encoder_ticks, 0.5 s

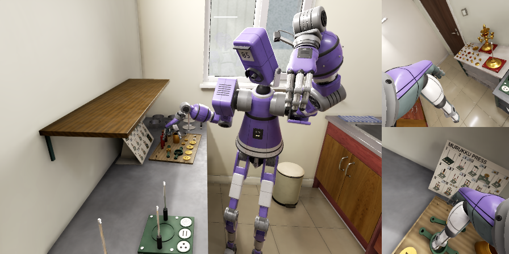R joints -27 3 85 126 53 -79 20, 33 -546 141, 15 15 -98, 31 -95 -10, 70, tips 15 -12 123, 15 103 125, 6 44 74, -10 40 66. L joints 132 12 -42 54 48 -113 26, 586 122 620, 0 0 -100, -100 0 0, 96, tips 15 12 123, 21 -106 124, 4 -106 125, -13 -107 122. Torso joints 471. Base. Camera 1240 104 783, -85 -36 -38, -39 92 0
1745,2086,3013,3479,2652,1152,2273,70,15,-12,123,15,103,125,6,44,74,-10,40,66,3545,2183,1573,2661,2590,768,2346,96,15,12,123,21,-106,124,4,-106,125,-13,-107,122,471,0,0,2048

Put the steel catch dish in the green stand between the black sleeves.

1738,1995,3139,3386,2653,1202,2175,71,15,-12,123,15,105,124,6,44,73,-10,40,66,3541,2183,1573,2663,2590,769,2347,96,15,12,123,21,-106,124,4,-106,125,-13,-107,122,472,0,0,2048
